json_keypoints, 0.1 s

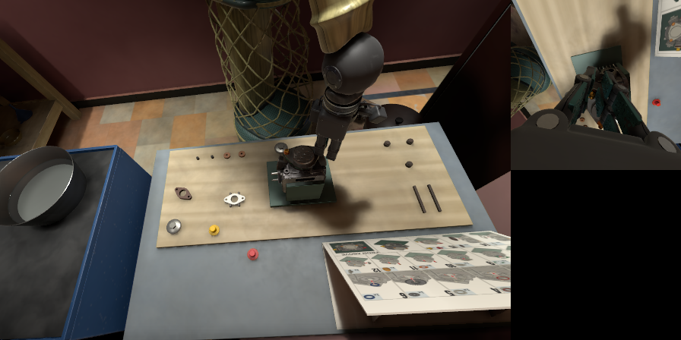R 662 -528 180, 0 0 -100, 27 -96 0, 14. Camera 785 -843 670, -39 29 -87, 74 67 -10
{"arm": {"points": [662.4, -528.8, 300.0, 657.4, -512.2, 180.0, 666.5, -544.7, 179.9]}}

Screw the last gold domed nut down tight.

{"arm": {"points": [659.2, -525.1, 299.5, 650.6, -509.7, 179.6, 666.8, -540.0, 179.4]}}
